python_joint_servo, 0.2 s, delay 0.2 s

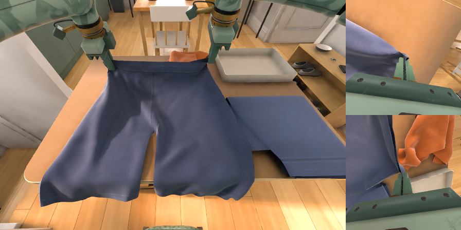R joints 126 21 -103 71 -110 100 -73, 669 -131 121, 16 0 -99, 99 0 16, 2. L joints 117 35 -92 78 122 -105 -14, 669 221 95, 19 0 -98, 98 0 19, 3. Torso joints 156. Base. Head 0 53. Camera 230 0 378, 61 0 -80, 0 -100 0
right.servo_j([2.207, 0.363, -1.803, 1.233, -1.914, 1.749, -1.268])
right.gripper.move(0.002)
left.servo_j([2.041, 0.614, -1.599, 1.369, 2.127, -1.830, -0.240])
left.gripper.move(0.003)
torso.move(0.156)
base.move(0.000, 0.000, 0.000)
head.move(0.001, 0.919)

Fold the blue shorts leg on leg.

right.servo_j([2.147, 0.236, -1.820, 0.939, -1.895, 1.731, -1.421])
right.gripper.move(0.003)
left.servo_j([1.959, 0.513, -1.567, 1.151, 2.029, -1.759, -0.386])
left.gripper.move(0.001)
head.move(0.001, 0.918)
